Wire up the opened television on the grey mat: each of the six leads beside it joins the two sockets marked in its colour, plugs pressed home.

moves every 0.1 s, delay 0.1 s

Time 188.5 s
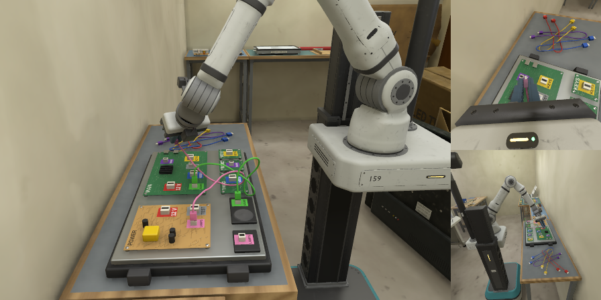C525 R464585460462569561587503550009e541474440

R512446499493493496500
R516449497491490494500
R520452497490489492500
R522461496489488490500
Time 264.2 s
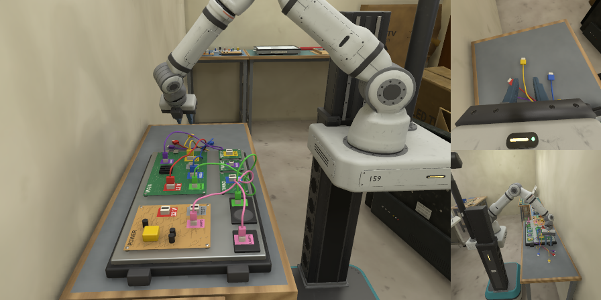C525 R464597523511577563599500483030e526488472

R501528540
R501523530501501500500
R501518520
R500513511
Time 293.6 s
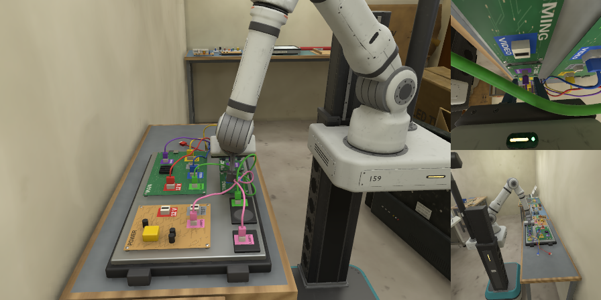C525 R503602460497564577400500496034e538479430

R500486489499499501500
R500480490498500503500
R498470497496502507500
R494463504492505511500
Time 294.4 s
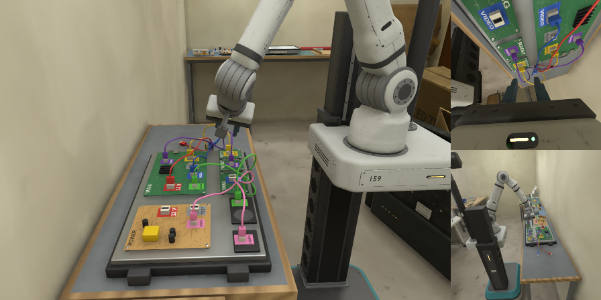C525 R499581461491577563404477514034e558463443

R483488527478523520500
R482492529478524520500
R481496530479524521500
R481499532480524521500
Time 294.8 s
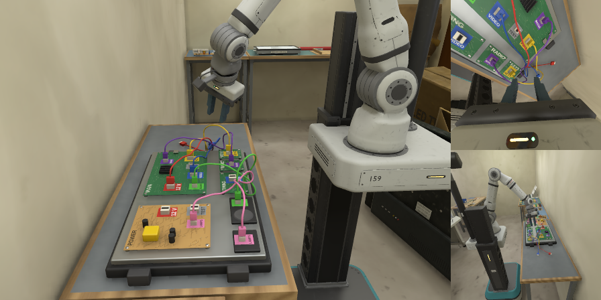C525 R491575473482591538426462556034e568457456

R481502533481524521500
R479505534482525521500
R478510536483525521500
R477514537484524520500
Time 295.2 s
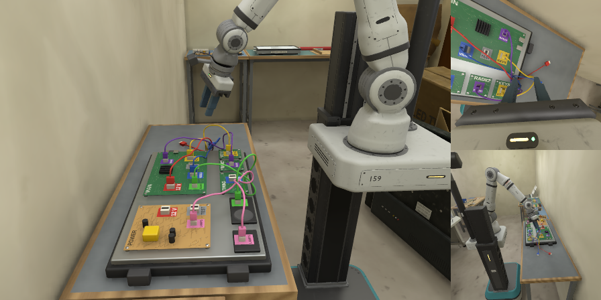C525 R483576487464591521466466588034e569457464

R477518538486524519500
R476523539487524519500
R476531539489521516500
R476538537491518513500
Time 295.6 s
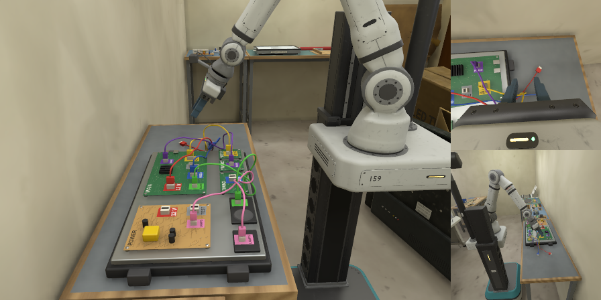C525 R472583504445581518509484598034e558463474

R479543531494514508500
R483545523496509503500
R488539514498504500500
R492532507499501498500
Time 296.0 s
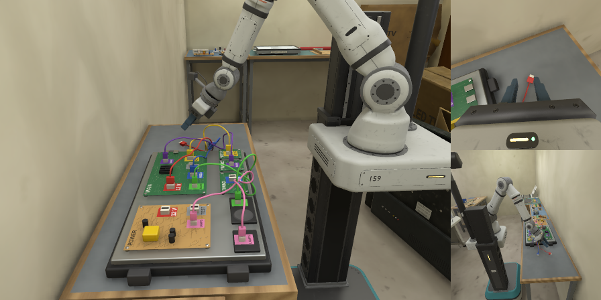C525 R463601518439576523531497595034e542476486

R496522502499500498500
R498514500
R499507500500500499500
R500503500
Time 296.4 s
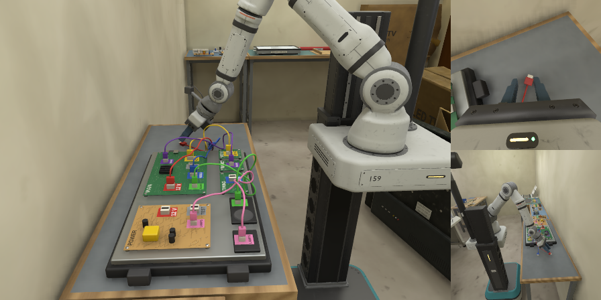C525 R461611521441577522532498595034e535484490

hold
hold
hold
R499502501
R499505502499500499500
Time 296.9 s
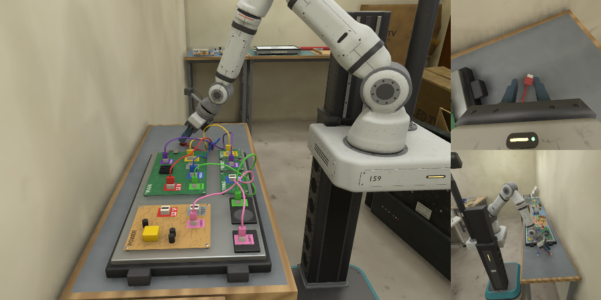C525 R461612521441578522532497595034e534484490

R499509502
R499511502499500499500
R499508501499499499500
R499505501
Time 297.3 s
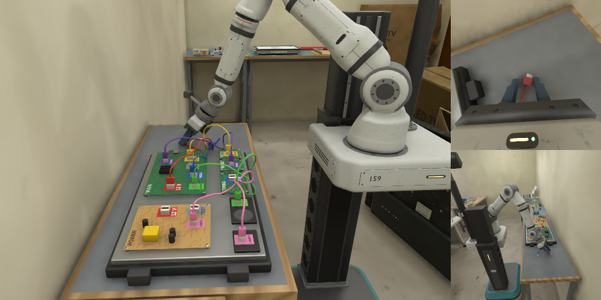C525 R460616521442579521532498595034e533487491

hold
hold
R500499499500500500466
hold
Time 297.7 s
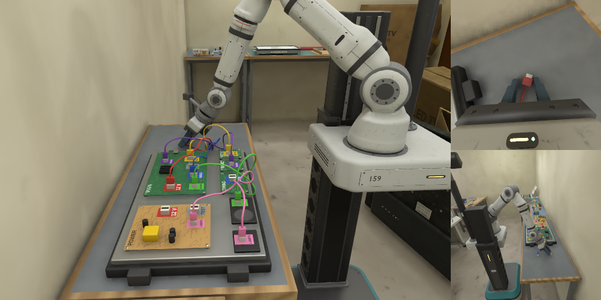C525 R460617522443579520532499595034e532488492

R500500500
hold
hold
hold
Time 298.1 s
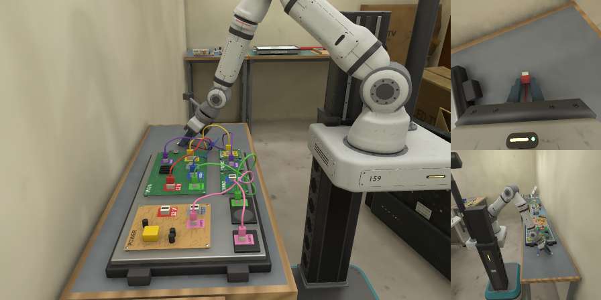C525 R460617522443579520532499595019e532488492

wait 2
R500494500
R500486499501500501500
R501474498502500503500
R502465496503499503500
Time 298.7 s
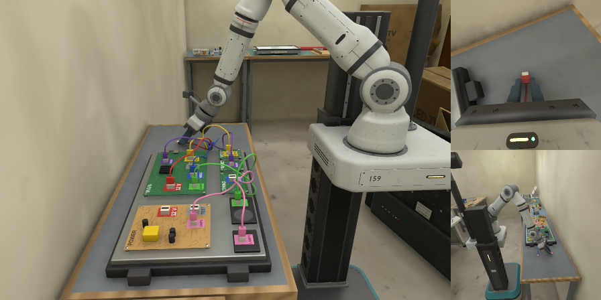C525 R460614522442579521532498595019e533486491

R503458492503497501500
R505455486504494499500
R508458479506490495500
R509463472507487491500
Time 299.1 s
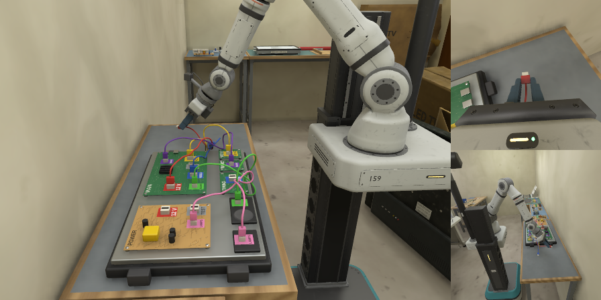C525 R461597518440577522527494596019e544474485

R510471466507485488500
R510477461508483486500
R509483458508481484500
R508488456509480483500
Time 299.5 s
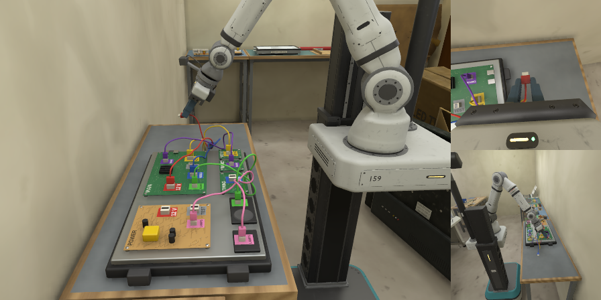C525 R466583504448584518503480598019e554465474

R506493456510480482500
R505496457511479481500
R503498457511478481500
R502499457511479481500
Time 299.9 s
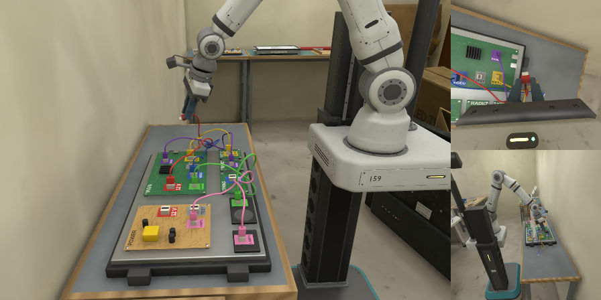C525 R469579485467592519467470589019e556463465

R501499458512479481500
R501499458513479481500
R501499457514480481500
R499499457515480481500
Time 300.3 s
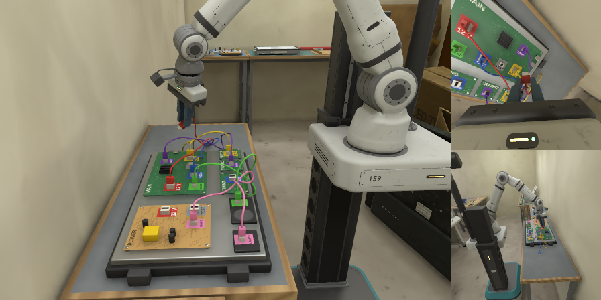C525 R470579467486595529432469567019e550466455

R498500457516481482500
R498501456516482483500
R497502455515484484500
R496503455515485485500
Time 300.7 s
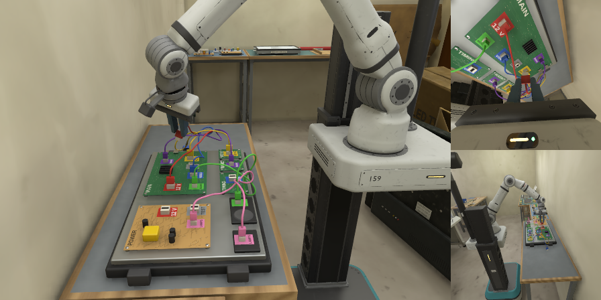C525 R469579447500587549410479537019e541474440

R496504454515486487500
R496505453514487489500
R497506453512489492500
R497508453509490494500
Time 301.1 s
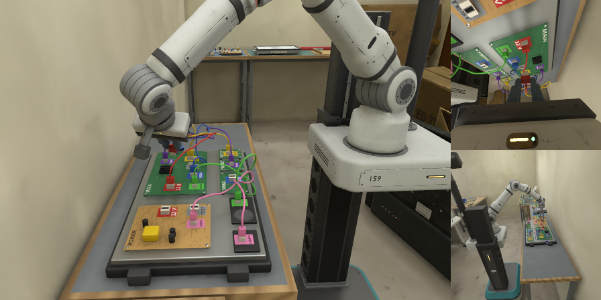C525 R467580427504573568401493513019e534487423

R498511455506491496500
R499514459504493498500
R499518470502495499500
R499521481501497499500
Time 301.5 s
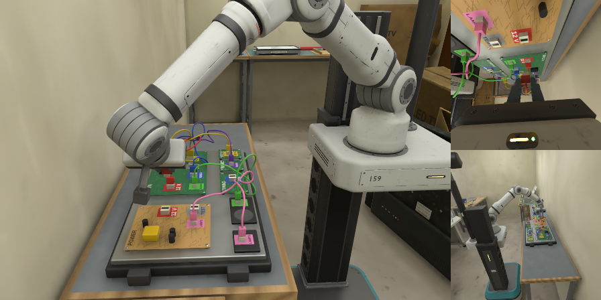C525 R467585407499565576400499500019e532499409

R499518491
R500513496500499499500
R500507499
R500503500
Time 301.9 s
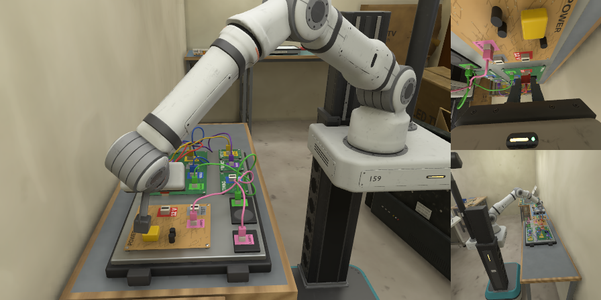C525 R466593402498564577400500497019e530506405

hold
hold
hold
hold
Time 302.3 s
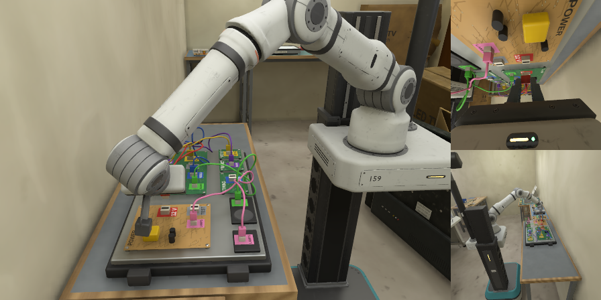C525 R466594402498564576400500497019e530506405

hold
hold
hold
R500503499501500500500
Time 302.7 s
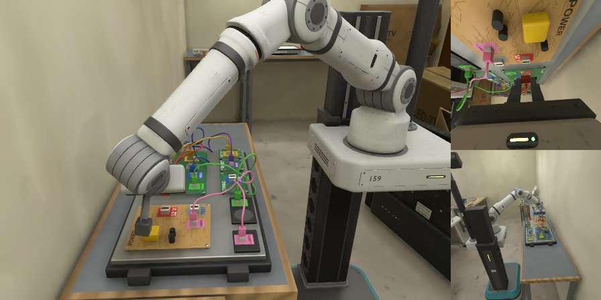C525 R466594402498564576400500497019e530506405

R499506499
R499509498
R499509498
R499508498
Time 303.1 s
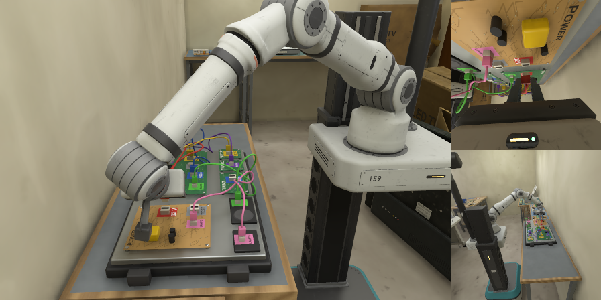C525 R466596402498564577400501497019e529509404

R499507499
R499508501
R499508502
R500506502
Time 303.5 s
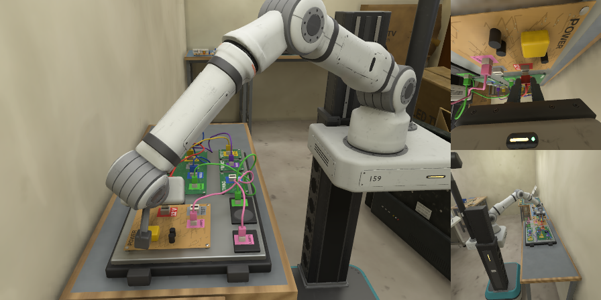C525 R466600401498564577400500497019e528511403

R500505502
R500507502
R500509502
hold
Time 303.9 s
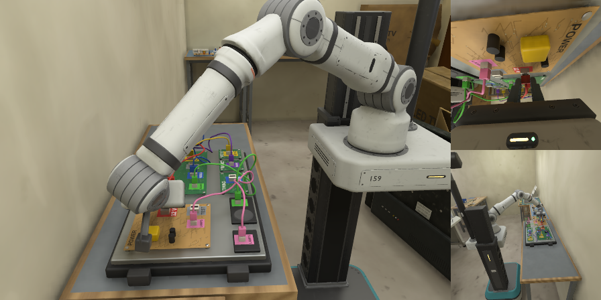C525 R466601402498564577400500497019e528512403

R500505502500500500500
hold
hold
R500507501
R500509501
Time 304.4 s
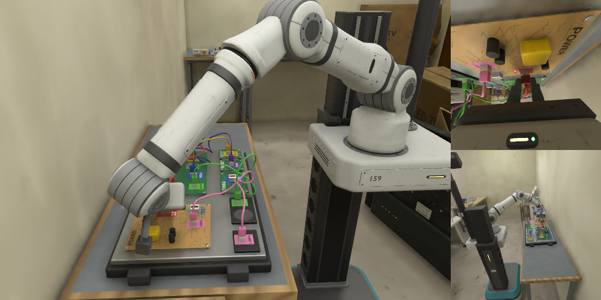C525 R466602402497563577400500497019e528513403

R500510501
hold
hold
hold
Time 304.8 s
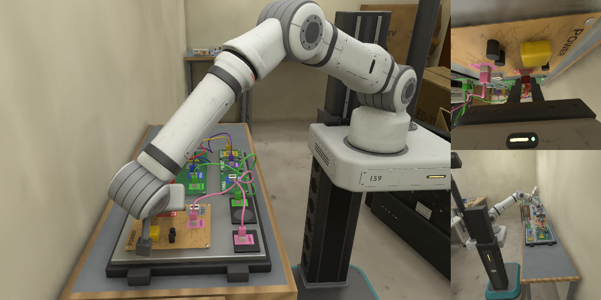C525 R466602401497562578400499497019e528514402

hold
R500510501
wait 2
R500510501503500499500
R500510500506500499500
R500510501496500499500
R500509501484500499500
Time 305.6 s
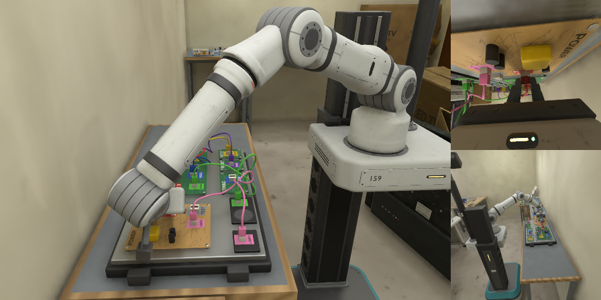C525 R466603401497557582400500497019e527517401

R500508501490500496500
R500508501502500495500
R500508501504500501500
R500508501500500507500
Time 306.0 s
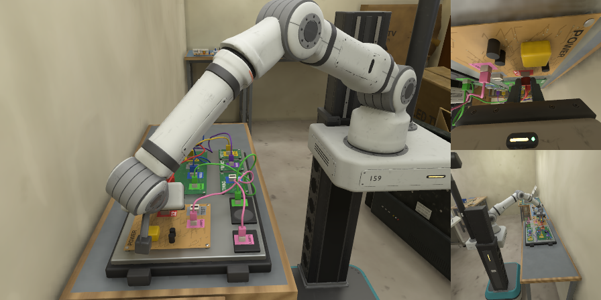C525 R466603401499564577400503497019e527514403

R500508501498500503500
R500507501499500497500
hold
R500507501
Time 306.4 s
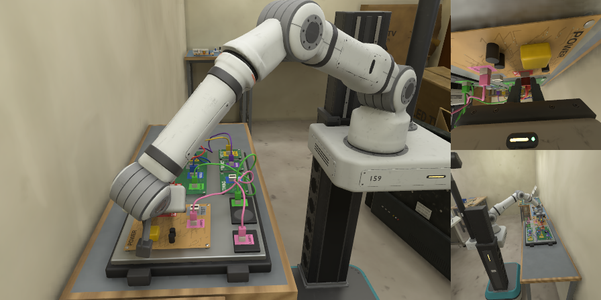C525 R466603401497563578400499497019e528514402

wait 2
R500505501
R500502500
R500500500
R500498500
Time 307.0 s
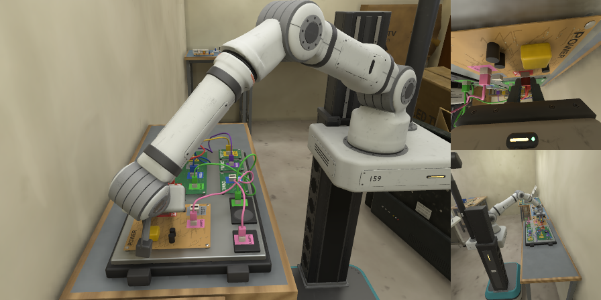C525 R466603401497563578400499497019e528514402

hold
hold
R500498500501500500515
hold
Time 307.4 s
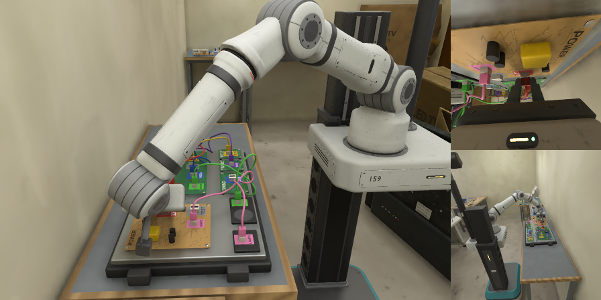C525 R466603401497564577400500497019e528513403

hold
hold
R500498498
R500494493
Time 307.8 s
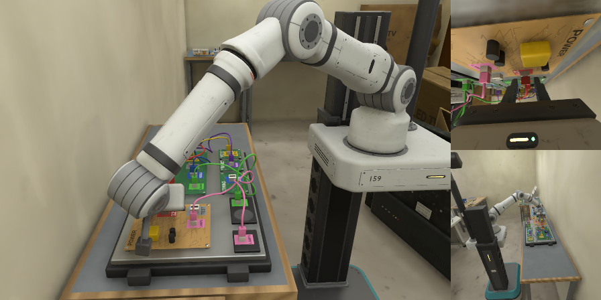C525 R466602401497563578400500497034e528513403

R501488488
R501480484
R501473488499502500497
R501469497498504500500
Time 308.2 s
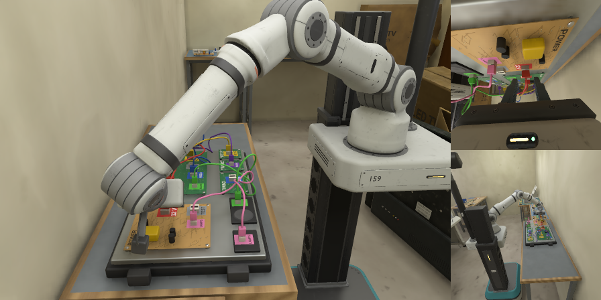C525 R466596396498563577400500497034e529513401

R503469512497510500500
R505471527495517500500
R507475537493525501500
R507479541491531503500
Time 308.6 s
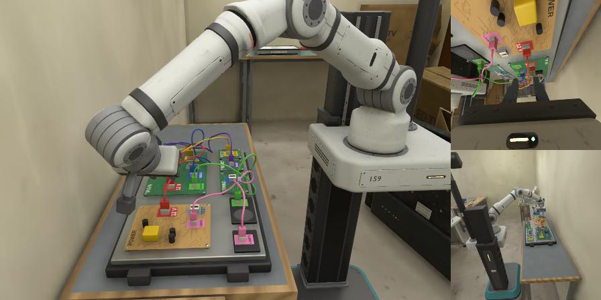C525 R467583403512568572401500516031e530505407

R507483540491535504500
R506486537491537505500
R506489533491537507500
R505491532492537508500
